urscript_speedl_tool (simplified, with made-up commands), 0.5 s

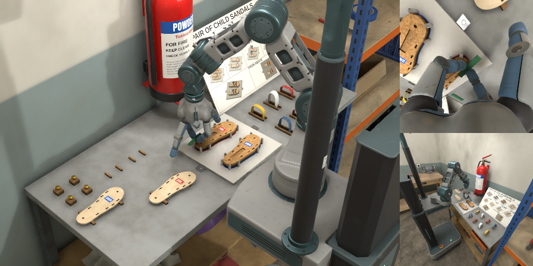R -8 1194 1441, 4 100 6, -75 -1 66, 8, tips 0 -14 157, 106 0 152, 0 13 157, -103 0 153. Base. Camera 1263, 0 63 77, 100 0 0

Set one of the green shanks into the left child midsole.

speedl(in_tool([-0.116, -0.004, 0.030, -0.02, -0.14, 0.01]), a=5)
rq_move(255)
set_thumb([0.000, 0.000, 0.000])
set_index([0.000, 0.000, 0.000])
set_middle([0.000, 0.000, 0.000])
set_ring([0.000, 0.000, 0.000])
set_base([0.000, 0.000, 0.000])
